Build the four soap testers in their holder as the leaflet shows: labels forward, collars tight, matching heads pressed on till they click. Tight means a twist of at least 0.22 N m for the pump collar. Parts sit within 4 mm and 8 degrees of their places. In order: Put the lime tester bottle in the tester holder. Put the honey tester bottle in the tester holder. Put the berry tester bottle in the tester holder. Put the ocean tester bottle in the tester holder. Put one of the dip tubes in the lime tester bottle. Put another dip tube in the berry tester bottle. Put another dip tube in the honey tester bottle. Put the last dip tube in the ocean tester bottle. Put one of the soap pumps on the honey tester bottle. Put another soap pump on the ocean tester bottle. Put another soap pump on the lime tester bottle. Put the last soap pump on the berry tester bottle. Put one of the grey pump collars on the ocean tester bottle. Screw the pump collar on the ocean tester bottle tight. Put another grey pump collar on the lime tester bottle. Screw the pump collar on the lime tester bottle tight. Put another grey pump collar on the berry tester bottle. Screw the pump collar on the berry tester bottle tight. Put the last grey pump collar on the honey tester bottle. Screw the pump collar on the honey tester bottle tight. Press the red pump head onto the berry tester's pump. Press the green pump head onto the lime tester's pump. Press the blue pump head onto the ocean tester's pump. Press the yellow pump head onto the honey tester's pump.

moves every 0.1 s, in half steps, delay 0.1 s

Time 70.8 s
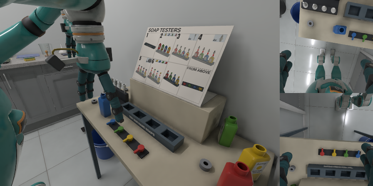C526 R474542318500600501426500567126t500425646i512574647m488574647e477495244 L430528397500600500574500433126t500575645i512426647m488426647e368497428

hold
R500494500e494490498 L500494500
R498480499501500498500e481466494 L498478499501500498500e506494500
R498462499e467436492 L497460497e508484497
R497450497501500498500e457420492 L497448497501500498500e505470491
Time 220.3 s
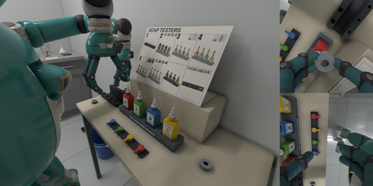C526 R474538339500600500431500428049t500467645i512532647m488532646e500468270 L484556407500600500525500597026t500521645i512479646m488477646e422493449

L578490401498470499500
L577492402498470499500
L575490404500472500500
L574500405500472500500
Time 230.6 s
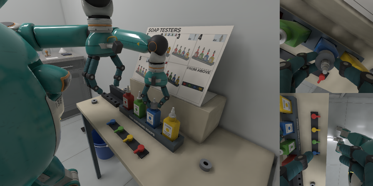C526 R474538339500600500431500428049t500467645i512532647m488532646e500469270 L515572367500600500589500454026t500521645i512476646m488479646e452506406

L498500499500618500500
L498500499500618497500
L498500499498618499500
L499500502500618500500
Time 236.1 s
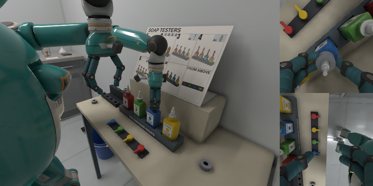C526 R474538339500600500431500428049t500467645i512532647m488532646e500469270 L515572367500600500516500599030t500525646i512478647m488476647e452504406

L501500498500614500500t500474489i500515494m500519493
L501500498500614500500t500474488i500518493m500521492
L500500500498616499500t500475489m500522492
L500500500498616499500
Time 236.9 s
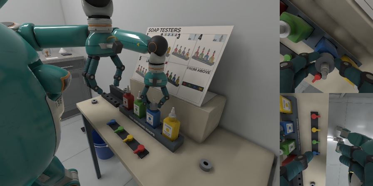C526 R474538339500600500431500428049t500467645i512532647m488532646e500469270 L515572367500600500595500468026t500521645i512480646m488477646e452506406

L500500500498616499500
L498500499498616499500
L498500499500614497500
L498500499500614497500
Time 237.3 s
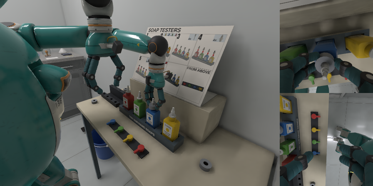C526 R474538339500600500431500428049t500467645i512532647m488532646e500469270 L515573366500600500537500407026t500521645i512480646m488477646e452507406

L500500500500614500500
L500500500500610500500
L498500499500582500500
L497500500500552500500
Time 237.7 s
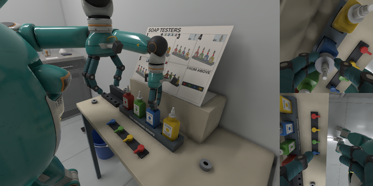C526 R474538339500600500431500428049t500467645i512532647m488532646e500469270 L515573366500600500454500411026t500521645i512480646m488477646e452508406

L499500502500540500500
L500500500498538499500
L500500500498536499500
L500500500500536500500
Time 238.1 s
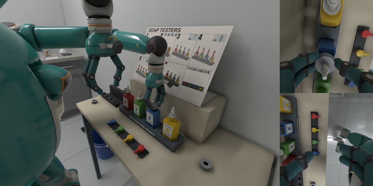C526 R474538339500600500431500428049t500467645i512532647m488532646e500469270 L514573366500600500426500432026t500521645i512480646m488477646e452508407

L500500500499536502500
L500500500499536502500
L499500502500536500500
L499500502500536500500
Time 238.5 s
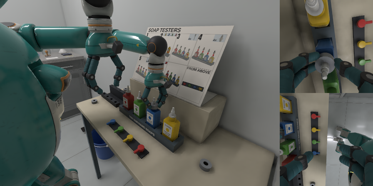C526 R474538339500600500431500428049t500467645i512532647m488532646e500469270 L514573366500600500411500455026t500521645i512480646m488477646e452508407

L500500500500538500500
L500500500500536500500
L500500500500528500500
L500500500500518500500
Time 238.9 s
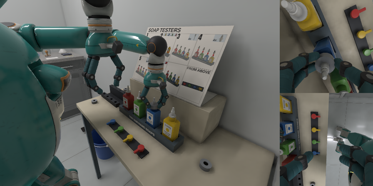C526 R474538339500600500431500428049t500467645i512532647m488532646e500469270 L514573367500600500402500480026t500521645i512480646m488477646e452508407

L500500500500500500500
hold
hold
hold
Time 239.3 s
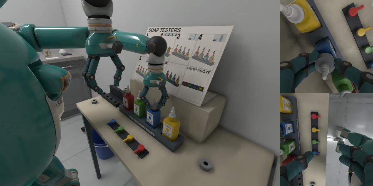C526 R474538339500600500431500428049t500467645i512532647m488532646e500469270 L514573366500600500401500484026t500521645i512480646m488477646e452508407

hold
Lt500478491i500516495m500520493
Lt500490497i500507498m500509497
L500500500500504500500t500501500i500499500m500499500
Lt500502500i500498500m500498500
Lt500502500i500497500m500497500
L500496500500502500500t500503500i500496500m500496500
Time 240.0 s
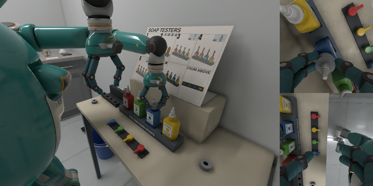C526 R474538339500600500431500428049t500467645i512532647m488532646e500469270 L514573366500600500401500485030t500524645i512478646m488476647e452508407

L500476500500500500500t500509500i500491500m500491500
L499450502500492500500t500509500
L493422502499466502500i500493500m500495500
L480408504500440503500m500499500
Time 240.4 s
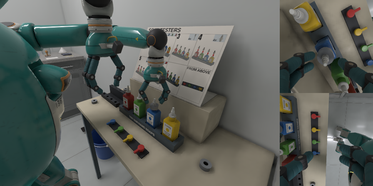C526 R474538339500600500431500428049t500467645i512532647m488532646e500469270 L514565367500600500402500479046t500532645i512470646m488467647e452505408

L464424508502426501500
L444458515500422500500
L422496525499418502500
L405526534499412502500
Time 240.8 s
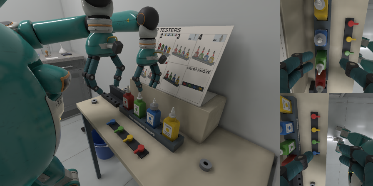C526 R474538339500600500431500428049t500467645i512532647m488532646e500469270 L504552369501600500428501430049t500534645i512468646m488467647e448496415

L397544543500414503500
L399548552500420503500
L404548562499424502500
L408548569499428502500
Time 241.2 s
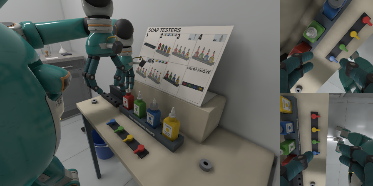C526 R474538339500600500431500428049t500467645i512532647m488532646e500469270 L485559378500600500476500403049t500534645i512468646m488467647e437497435

L410550573500430503500
L414548574500430503500e417510568
L416548575500430500500e409508562
L416546578500428500500e403510556
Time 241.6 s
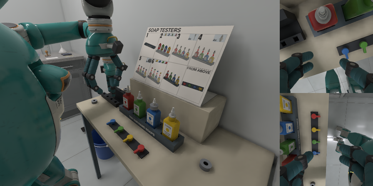C526 R474538339500600500431500428049t500467645i512532647m488532646e500469270 L463571396500600500536500407049t500534645i512468646m488467647e420500452

L416546578500426503500e399512550
L415548577500426503500e394512540
L417546577500432500500e387506532
L416550575500438500500e388504522
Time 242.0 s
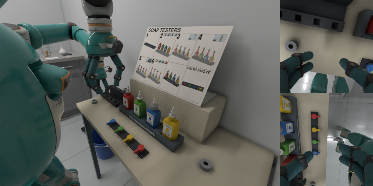C526 R474537339500600500431500428049t500467645i512532647m488532646e500469270 L444582413500600500580500440049t500534645i512468646m488467647e397502463

L423558571502434501500
L432558563502430501500
L455550540500440500500
L480536520500454500500
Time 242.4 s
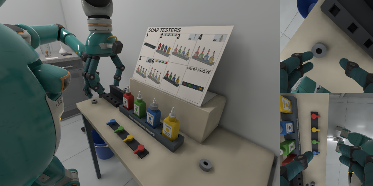C526 R474538339500600500431500428049t500467645i512532647m488532646e500469270 L428594427500600500599500486049t500534645i512468646m488467647e375504467

L495520506500476500500
L499506502500492500500
L500500500
hold
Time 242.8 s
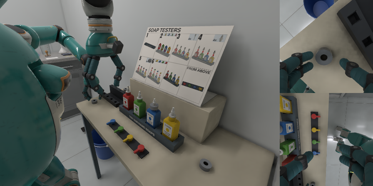C526 R474538339500600500431500428049t500467645i512532647m488532646e500469270 L427597429500600500600500502049t500534645i512468646m488467647e372506467

L500500500
L497504500
L493508502
L493512502
L497514500
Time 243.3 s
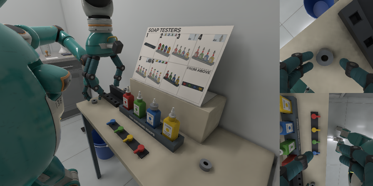C526 R474538339500600500431500428049t500467645i512532647m488532646e500469270 L426598429500600500600500502049t500534645i512468646m488467647e371506467

L501518498
L501518498
L500512500
hold
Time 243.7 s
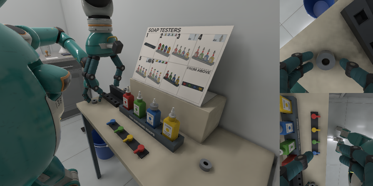C526 R474538339500600500431500428049t500467645i512532647m488532646e500469270 L426602429500600500600500502049t500534645i512468646m488467647e372508467

hold
hold
Lt500495500i500504500m500505500
hold
Lm500505500
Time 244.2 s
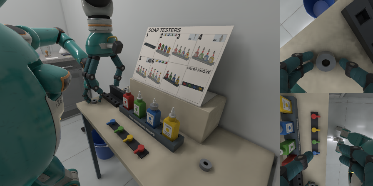C526 R474538339500600500431500428049t500467645i512532647m488532646e500469270 L426602429500600500600500502046t500532645i512469646m488469647e372509467

Lt500495500i500504501m500505500
Lt500495500i500504501m500505500
Lt500495500i500504500m500505500
Lt500495500i500505500m500505500
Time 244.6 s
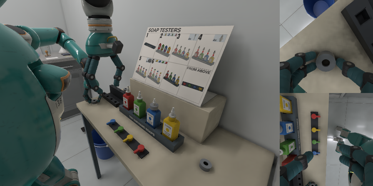C526 R474538339500600500431500428049t500467645i512532647m488532646e500469270 L426602429500600500600500502035t500526645i512473647m488475647e372509467

Lt500495500i500506500m500505500
Lt500501500m500501500
Lt500499500i500501500m500502500
Lt500489496i500507497m500509497
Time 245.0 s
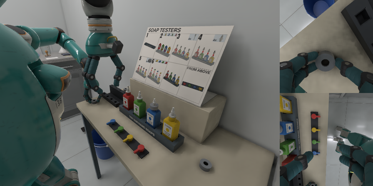C526 R474538339500600500431500428049t500467645i512532647m488532646e500469270 L426602429500600500600500502031t500525646i512477647m488477647e372509467

Lt500478492i500513495m500515495
Lt500473488i500519493m500520492
hold
L500488500500496500500i500520493m500520493
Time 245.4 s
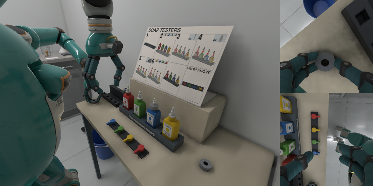C526 R474538339500600500431500428049t500467645i512532647m488532646e500469270 L426602429500600500600500502026t500521645i512478646m488479646e372509467

L501466498500490500500
L510438495500478500500t500476490e497464497
L518414489502462501500
L535404478499452502500
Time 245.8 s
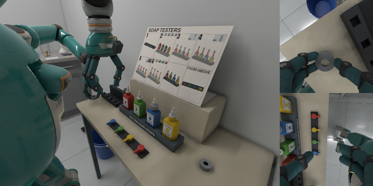C526 R474538339500600500431500428049t500467645i512532647m488532646e500469270 L427592428500600500599500515026t500521645i512478646m488479646e371504467

L556408466499448502500
L572422457500448500500
L584438449500450500500e600488489
L593448445499452502500e611490479
